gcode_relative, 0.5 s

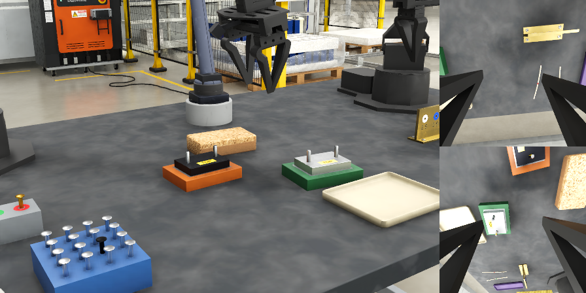R 337 -55 952, -1 20 -98, -100 -1 1, 66. L 355 256 972, -1 4 -100, 1 100 4, 66. Camera 1015 -413 1102, -87 38 -31, 40 92 -1

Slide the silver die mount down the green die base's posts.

T1 G91 G1 X-1.8 Y-3.4 Z1.7 A0.0 B0.0 C0.0 S65.9
